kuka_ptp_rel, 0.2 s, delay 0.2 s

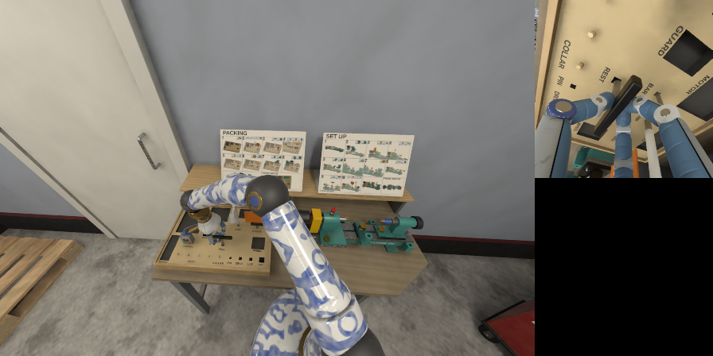R joints -33 54 31 80 -38 63 75, 419 394 104, 7 -17 -98, 100 2 7, 5, tips 0 -20 146, 6 2 146, -5 2 146. Torso joints 579. Base. Head 4 42. Camera 24 157 810, 74 5 -67, 7 -100 0

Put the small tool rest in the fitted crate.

PTP_REL {A1 -0.04, A2 0.01, A3 -0.02, A4 0.08, A5 -0.02, A6 -0.07, A7 0.09}
GRIP(11.6)
